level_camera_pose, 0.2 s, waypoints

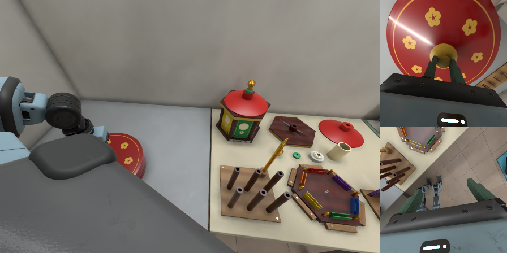R 402 259 -5, 0 100 1, 83 1 -56, 110. L -313 454 293, 0 100 0, -97 0 -23, 30. Base. Head 34 46. Camera 541, 0 72 69, 100 0 0
R600565249500600501583501444110 L422614323500600500403500477030 B500500500 E500500

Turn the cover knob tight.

L422615323500600500403500523000 E499500
